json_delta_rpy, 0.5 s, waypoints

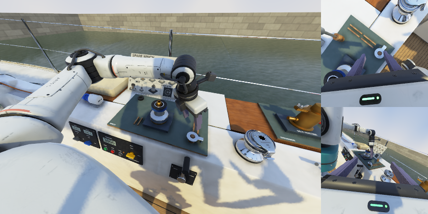R 258 -301 275, 49 87 -7, 86 -46 21, 128. L 487 104 138, 29 -16 -94, -50 -86 0, 70. Base. Head 33 40. Camera 141 46 493, 64 41 -65, 54 -84 0

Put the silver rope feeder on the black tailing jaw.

{"right": {"position": {"x": -0.1, "y": 0.1, "z": 0.1}}, "left": {"position": {"x": -3.9, "y": -25.3, "z": -56.2}, "rotation": {"roll": -0.1, "pitch": -0.1, "yaw": -7.0}}, "head": {"pan": -0.1, "tilt": 0.0}}
